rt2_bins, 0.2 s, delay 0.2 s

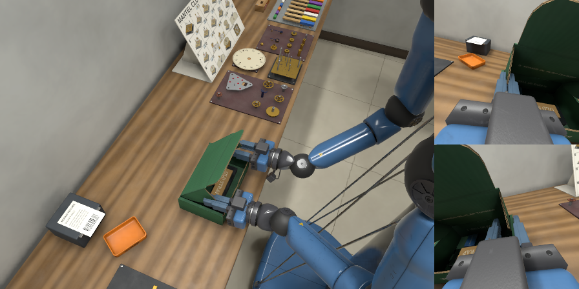R 447 -96 932, 99 -2 -14, -2 -100 -2, 30. L 449 109 933, 99 2 -14, 2 -100 2, 6. Base. Camera 270 501 1806, 22 -54 -81, -92 -38 1

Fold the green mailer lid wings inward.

0 99 129 133 128 128 128 174 128 128 128 128 128 128 255 128 128 128
